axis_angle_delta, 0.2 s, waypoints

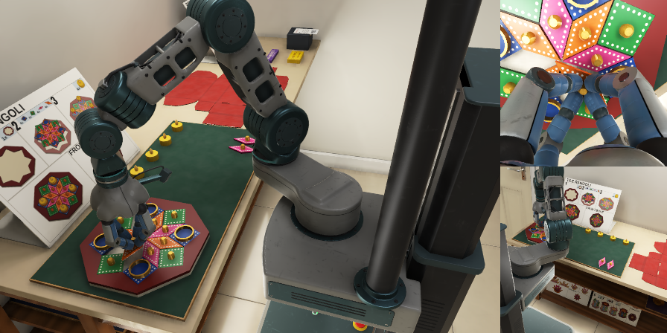R 444 176 68, -1 -1 -100, 4 100 -1, 10, tips 0 -15 158, 15 0 157, 0 14 157, -14 0 157. Base. Camera 7 636 665, 27 -76 -59, -95 -31 -4

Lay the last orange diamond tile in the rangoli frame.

position: 0.2 1.0 -1.5; rotation: 0.13 -0.06 0.99 3.5; gripper: 0.0; thumb: 0.0 0.6 -0.3; index: -0.8 0.0 -0.4; middle: 0.0 -0.9 -0.4; ring: 0.8 0.0 -0.4
base: 0.0 0.0 0.0
